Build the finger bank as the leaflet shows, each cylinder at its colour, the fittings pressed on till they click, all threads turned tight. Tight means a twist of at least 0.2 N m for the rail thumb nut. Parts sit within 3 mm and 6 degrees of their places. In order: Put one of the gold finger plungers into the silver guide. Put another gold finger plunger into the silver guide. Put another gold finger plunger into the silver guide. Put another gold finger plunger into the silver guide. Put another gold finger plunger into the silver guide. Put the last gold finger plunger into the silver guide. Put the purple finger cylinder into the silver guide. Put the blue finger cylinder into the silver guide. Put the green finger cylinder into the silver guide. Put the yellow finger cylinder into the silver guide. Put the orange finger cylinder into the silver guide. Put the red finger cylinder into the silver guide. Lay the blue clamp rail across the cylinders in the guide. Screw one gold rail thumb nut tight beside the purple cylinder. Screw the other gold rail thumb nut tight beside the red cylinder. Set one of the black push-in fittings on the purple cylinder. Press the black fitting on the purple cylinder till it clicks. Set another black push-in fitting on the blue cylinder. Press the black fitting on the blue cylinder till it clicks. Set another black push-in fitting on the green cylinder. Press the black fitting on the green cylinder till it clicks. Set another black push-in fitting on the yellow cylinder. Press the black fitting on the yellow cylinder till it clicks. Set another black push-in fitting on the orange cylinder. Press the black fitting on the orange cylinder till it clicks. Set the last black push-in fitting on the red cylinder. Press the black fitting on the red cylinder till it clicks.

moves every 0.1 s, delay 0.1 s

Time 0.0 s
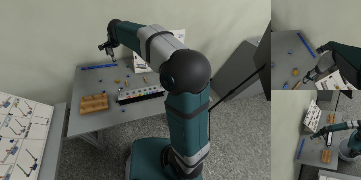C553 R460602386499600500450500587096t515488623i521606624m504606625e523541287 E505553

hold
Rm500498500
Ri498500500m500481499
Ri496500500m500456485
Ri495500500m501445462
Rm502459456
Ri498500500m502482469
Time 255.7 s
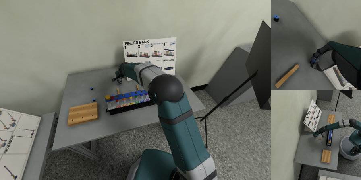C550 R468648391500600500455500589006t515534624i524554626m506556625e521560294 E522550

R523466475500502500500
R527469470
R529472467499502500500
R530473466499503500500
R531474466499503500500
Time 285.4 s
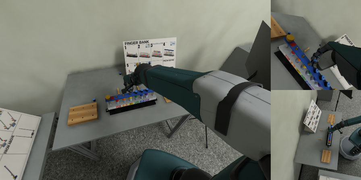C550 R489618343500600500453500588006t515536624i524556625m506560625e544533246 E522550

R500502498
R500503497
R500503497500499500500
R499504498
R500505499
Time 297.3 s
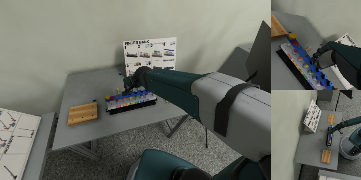C550 R489620341500600500453501588000t514545622i523551624m505560627e544533246 E522550

R500496501t504518492i498493497m500485492
Rt504519491
hold
R500500500500500500500
hold
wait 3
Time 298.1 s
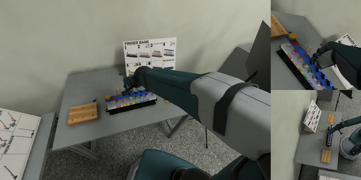C550 R489620342500600499453501588000t514545622i523552624m505560627e544533247 E522550

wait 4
Rt504515493i498495498m500487493
Rt502500499i500504500m501496496
Rt501485502i502514501m501506498
Rt501480503i502515502m501508499
Rt501479502i500513501m500510500
Rt500488501m500505500
Rt500497500i499502500
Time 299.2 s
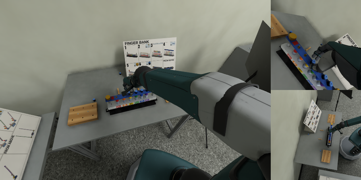C550 R489620342500600499453501588029t515524624i524568625m506569625e544533247 E522550

hold
R500496500
R501491500
R501487500
R500486500
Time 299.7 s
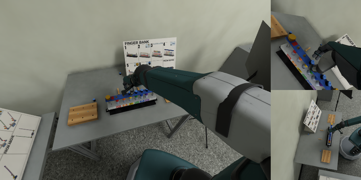C550 R489617342500600500453501588029t515525624i524568625m506569625e545533245 E522550

R500489500
R500495500
hold
hold
hold
B504500505
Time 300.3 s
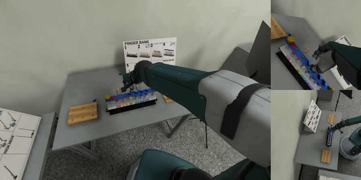C550 R489614342500600499453501588029t515525624i524568625m506569625e545533245 E522550

B514500519
B526501537
R500501501 B536502552
B542502559
B543502559
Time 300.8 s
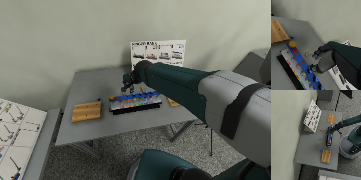C550 R489614342500600500453501588029t515525624i524568625m506569625e546533247 E522550

B538502554
B530501543
R499499499501500500500 B518500524
hold
R501499499
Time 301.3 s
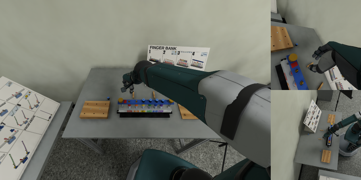C550 R489614341500600500453500588029t515525624i524568625m506569625e545533244 E522550

hold
hold
hold
hold
R490500503500497499500 B500500500
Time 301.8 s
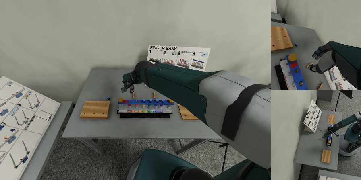C550 R489614342500600500453500588029t515525624i524568625m506569625e545533244 E522550

R479502507501494498500
R468510511502491498500
R461519512503489497500
R458524513503488497500
R457526513503488497500
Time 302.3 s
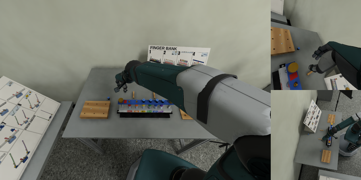C550 R475619347504600503440500580029t515525624i524568625m506569625e536536257 E522550

R457527513503489497500
R458529512503489498500
R461532511503490498500
R465534509503492498500
R476532506502495499500
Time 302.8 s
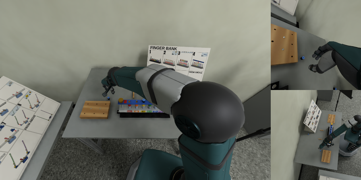C550 R454635354509599509426501567029t515525624i524568625m506569625e522544272 E522550

R487527503501497500500
R496515500
R499506499
hold
hold
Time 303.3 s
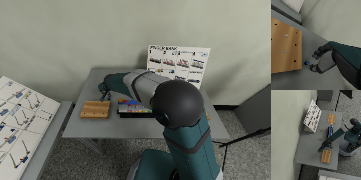C550 R449644355509599510423500564029t515525624i524568625m506569625e518548275 E522550

R500510501
R500520501
R500523501
R500518500
R501510500
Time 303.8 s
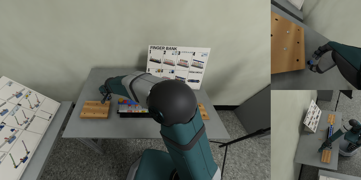C550 R449652356509599510423500564029t515525624i524568625m506569625e516550278 E522550

hold
hold
hold
Rt500505500i500495500m500496500
hold
Rt500505500i500495500m500496500
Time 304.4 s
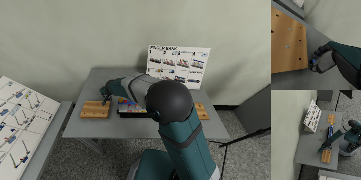C550 R449653356509599510423500564024t515527624i524566625m506567625e515551278 E522550

Rt500504500i500495500m500496500
Rt500504500i500495500m500496500
Rt500504500i500495500m500496500
Rt500504500i500495500m500496500
Rt500504500i500495500m500496500
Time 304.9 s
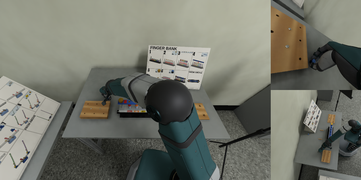C550 R449653356509599510423500564012t515533624i524559626m506561625e515551278 E522550

Rt500499500i500500499m500496500
Rm500495500
Rt500504499i499497499m500500499
Rt501510498i499494499m500500499
Rm500500499
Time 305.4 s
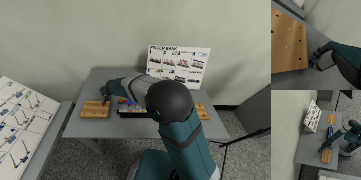C550 R449653356509599510423500564009t515533625i524557625m506557625e515551278 E522550

Rt501509498m500497499
Rt501509497i499494498
hold
R501495500m500496498
R502486500
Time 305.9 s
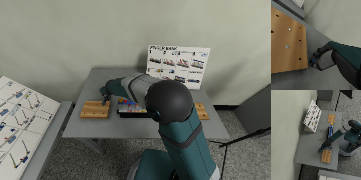C550 R449653356509599510423500564006t515536624i525556625m506558625e516550278 E522550

R510476499500502501500
R522468497499505501500
R533467495499507502500
R539469493498509502500
R542471490498510502500t502510497i498494498
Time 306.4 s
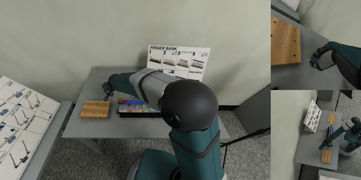C550 R460639354507599509429499570006t515536624i524556625m507558625e526542269 E522550

R543473487497510502500t502511497m499495498
R543474484497510502500i498493498
R542475481498509502500
R541475477498509502500
R539476474497509502500
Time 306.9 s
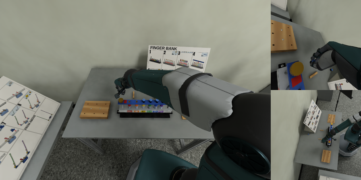C550 R481625345504600505442498582005t515536624i524555626m506557625e541534251 E522550

R537479473497508502500
R534481472498508502500
R527487475498506501500
R519494482498504500500
R511501490
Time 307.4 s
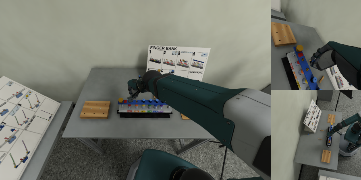C550 R497616331500600501454499589005t515536624i524555626m506557625e552533232 E522550

R505505496499501500500
R502505499
R500503501
hold
R500500500
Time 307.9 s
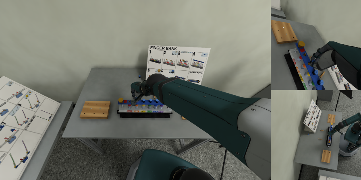C550 R499618329500600500455500589005t515536624i524555626m506557625e552533231 E522550

hold
R500501500
R500503500
R500505500
R500505500
R500505500
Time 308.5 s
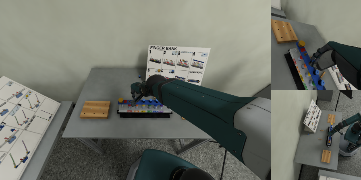C550 R499619329500600500455500589005t515536624i524555626m506557625e552533232 E522550

R500505500
R500504500
hold
Rt501511497i498492497m500496499
hold
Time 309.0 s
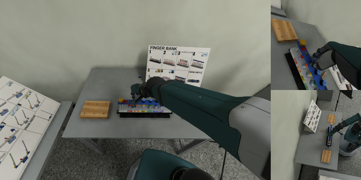C550 R499621329500600500455500589005t515536624i524555626m506557625e551533233 E522550

hold
Rt501505498i499496498m500498499
Rt501500500i500501500m500500499
Rt500498500i500503500m500502500
Rt500496500i500504500m500504500
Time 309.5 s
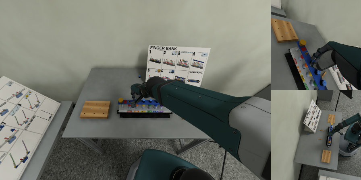C550 R499621329500600500455500589008t515534625i524557626m506558625e551533233 E522550

Rt500495500i500508500m500506500
hold
Rt500499500i500504500m500502500
hold
R500499500i500499500
R500498500
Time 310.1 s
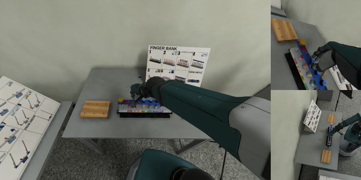C550 R499621329500600500455500589018t515530625i524564625m506564625e551533233 E522550

hold
Rm501500500
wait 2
Rt500506500i500494500m500496501
hold
Rt500506500i500494500m500495500
